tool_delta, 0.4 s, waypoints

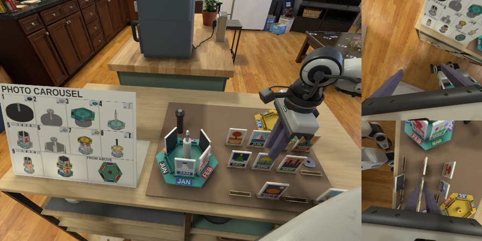R 268 423 318, 0 100 0, 11 0 99, 22. L -472 175 58, 0 100 0, 90 0 44, 128. Base. Head -26 44. Camera 1350, 0 69 72, 100 0 0

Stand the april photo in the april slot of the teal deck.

R501501530500500500501 B500500500
